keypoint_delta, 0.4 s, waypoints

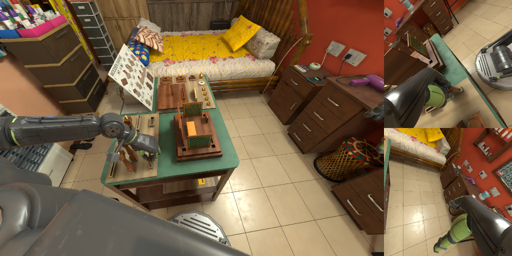R 425 235 193, 0 100 0, 55 0 84, 96, tips 15 -12 123, 21 106 124, 4 106 125, -13 107 122, -28 104 102. L -186 531 272, -18 98 -3, -97 -19 -13, 2, tips 16 -40 124, 21 -58 125, 4 -57 125, -10 -40 67, -21 -39 60. Base. Head 18 50. Camera 1354, 0 77 64, 100 0 0

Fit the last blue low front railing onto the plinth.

R500500500500500500500500500 L500490501505501500496499499t500486495i500506498m500505498r499500499l500500500 B500500500
